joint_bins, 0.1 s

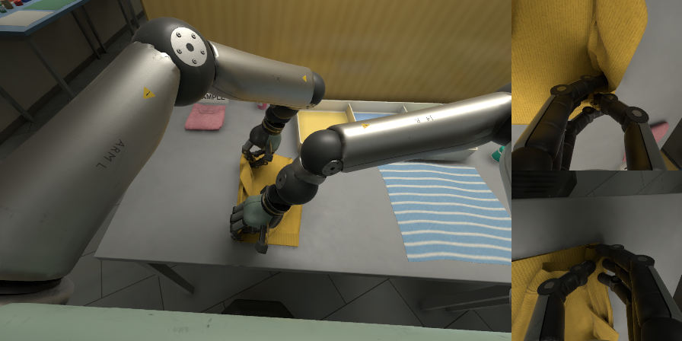R joints 95 27 -106 129 -49 -9 98, 349 47 29, -3 46 -89, 1 89 46, 7, tips 0 -10 143, 23 7 145, 0 15 147, -23 7 145. L joints 107 -16 -134 61 -77 31 69, 583 37 30, -1 36 -93, 0 93 36, 0, tips 0 4 144, 23 6 143, 0 -13 150, -23 9 141. Torso joints 660. Base. Head 3 52. Camera 130 3 560, 61 3 -79, 5 -100 0

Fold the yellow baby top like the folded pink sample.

130 125 129 127 125 129 131 78 128 127 128 128 128 128 128 128 128 128 131 128 128 128 128 128 128 128 128 0 128 128 128 128 128 128 128 128 128 128 128 128 128 128 128 128 128 128
